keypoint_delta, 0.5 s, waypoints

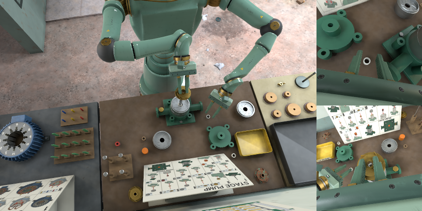R 96 805 381, 8 70 -71, -99 0 -12, 19. L 260 1018 345, -42 71 -57, -80 0 60, 33. Base. Camera 1078, -2 93 36, 100 2 0

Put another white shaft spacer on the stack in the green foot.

R501587500480500498518500502 L500500500 B500500500
